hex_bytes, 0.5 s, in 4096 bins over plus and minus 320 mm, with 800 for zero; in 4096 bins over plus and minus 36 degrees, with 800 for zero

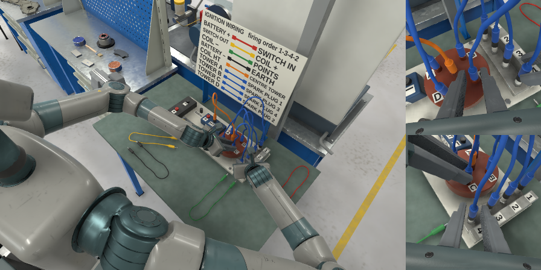R 172 900 543, -7 72 69, 100 1 9, 26. L 132 905 630, 65 69 31, 43 1 -90, 26. Base. Camera 1005, 0 80 61, 100 -1 0

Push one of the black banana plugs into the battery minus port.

76A76F6BD83481D7C2CB076680665789D6B9984CCD800800800
